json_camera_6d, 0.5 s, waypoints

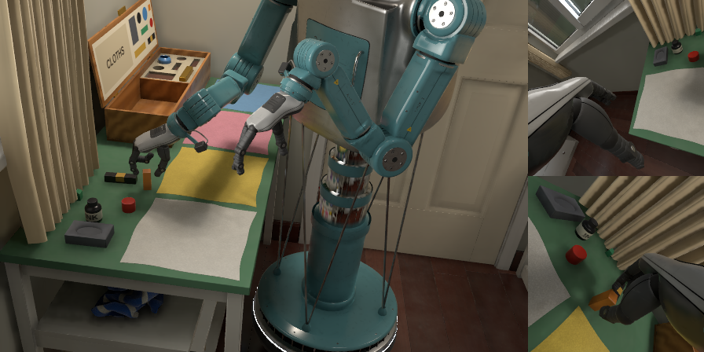R -289 -12 1377, -24 75 62, -96 -8 -28, 22, tips 15 21 125, 15 72 125, 6 44 74. L -5 -36 1113, -7 85 52, 77 -28 57, 96, tips 15 12 123, 21 -106 124, 4 -106 125. Base. Camera 1493, 7 -85 -52
{"right": {"position": [-0.289, -0.012, 1.377], "rotation": [0.156, 0.659, -0.736, -0.958, -0.081, -0.276], "gripper": 0.022, "thumb": [0.015, 0.021, 0.125], "index": [0.015, 0.072, 0.125], "middle": [0.006, 0.044, 0.074]}, "left": {"position": [-0.005, -0.036, 1.113], "rotation": [-0.632, -0.440, 0.638, 0.772, -0.279, 0.571], "gripper": 0.096, "thumb": [0.015, 0.012, 0.123], "index": [0.021, -0.106, 0.124], "middle": [0.004, -0.106, 0.125]}, "base": [0.000, 0.000, 0.000]}

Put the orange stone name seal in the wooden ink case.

{"right": {"position": [-0.289, -0.012, 1.377], "rotation": [0.156, 0.659, -0.736, -0.958, -0.081, -0.276], "gripper": 0.013, "thumb": [0.015, 0.028, 0.125], "index": [0.015, 0.066, 0.125], "middle": [0.006, 0.044, 0.075]}, "left": {"position": [-0.006, -0.036, 1.113], "rotation": [-0.632, -0.440, 0.638, 0.772, -0.279, 0.571], "gripper": 0.096, "thumb": [0.015, 0.012, 0.123], "index": [0.021, -0.106, 0.124], "middle": [0.004, -0.106, 0.125]}, "base": [0.000, 0.000, 0.000]}
